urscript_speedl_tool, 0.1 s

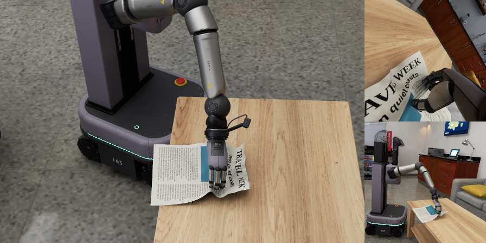R 46 1233 1135, -6 100 -1, -2 -1 -100, 40, tips 13 13 104, 17 66 105, 4 66 105, -11 66 102. Camera 1699, -3 67 74, 100 5 0

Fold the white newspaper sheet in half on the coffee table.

speedl(in_tool([0.001, -0.002, 0.041, 0.00, 0.00, 0.00]), a=5)
rq_move(61)
set_thumb([0.000, -0.090, 0.000])
set_index([0.000, 0.090, 0.000])
set_middle([0.000, 0.090, 0.000])
set_ring([0.000, 0.090, 0.000])
